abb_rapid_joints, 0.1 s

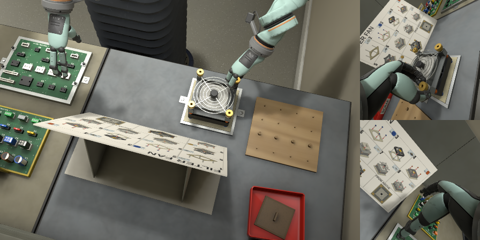R joints 122 25 -119 104 -126 59 -81, 462 15 245, 0 0 -100, 100 0 0, 81, tips 13 -10 103, 18 89 104, 3 90 105. L joints -14 82 -13 111 93 -37 -9, 335 417 96, -1 1 -100, -86 51 1, 21, tips 13 -22 104, 20 -56 105, 5 -57 105. Torso joints 374. Base. Camera 841 386 933, -38 -10 -92, -25 97 0
T_ROB_R: MoveAbsJ [121.7,25.2,-119.0,104.1,-125.6,58.7,-80.8], vmax, fine, tool0;
T_ROB_R: g_MoveTo 80.6;
T_ROB_R: Set_thumb [12.6,-10.3,103.3];
T_ROB_R: Set_index [17.8,89.0,104.3];
T_ROB_R: Set_middle [3.4,89.6,105.3];
T_ROB_L: MoveAbsJ [-14.1,81.8,-13.0,111.1,92.9,-37.1,-8.9], vmax, fine, tool0;
T_ROB_L: g_MoveTo 21.3;
T_ROB_L: Set_thumb [12.8,-22.4,104.4];
T_ROB_L: Set_index [20.2,-55.9,105.2];
T_ROB_L: Set_middle [5.5,-56.5,105.2];
Set_torso [374.3];
Set_base [0.0,0.0,0.0];

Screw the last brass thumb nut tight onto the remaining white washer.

T_ROB_R: MoveAbsJ [121.7,25.2,-119.0,104.2,-125.7,58.8,-80.6], vmax, fine, tool0;
T_ROB_L: MoveAbsJ [-19.2,71.1,-4.1,118.6,63.6,-49.4,33.0], vmax, fine, tool0;
T_ROB_L: g_MoveTo 22.3;
T_ROB_L: Set_thumb [12.8,-21.5,104.4];
T_ROB_L: Set_index [19.6,-56.2,105.1];
T_ROB_L: Set_middle [5.5,-56.3,105.3];
Set_base [-0.1,-0.1,0.0];
